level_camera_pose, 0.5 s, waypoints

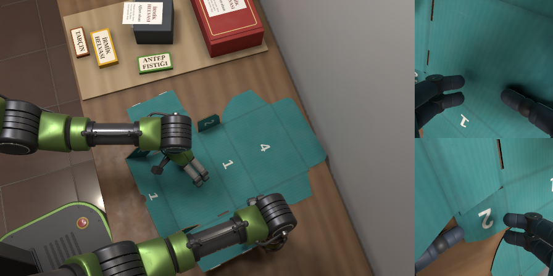R 131 1193 228, -12 89 45, -25 -46 85, 45, tips 0 -32 129, 12 31 131, -12 30 130. L -39 1194 344, 34 88 -34, -61 48 63, 41, tips 0 28 127, 12 -30 131, -12 -30 131. Base. Camera 1208, 0 94 35, 100 0 0
R533798307488589545475454585045t500500500i500500500m500500500 L490798336534588466439548563041t500500500i500500500m500500500 B500500500

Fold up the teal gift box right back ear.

R531790310487588545476453585034t500500501 L490802336535587464440550563061t500525508i500500499m500500499
